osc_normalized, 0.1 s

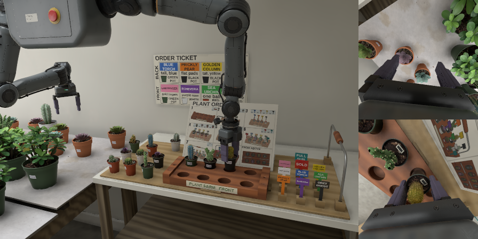R 270 -531 100, 0 0 -100, 89 -46 0, 57. L 291 313 242, 0 0 -100, -82 58 0, 94. Base. Camera -794 -740 567, 89 36 -27, 37 -93 -3

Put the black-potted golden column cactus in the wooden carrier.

[-0.001, -0.001, -0.043, 0.000, 0.000, 0.000, -0.11, 0.000, 0.000, 0.000, 0.000, 0.000, 0.000, -1.00, 0.000, 0.000, 0.000]
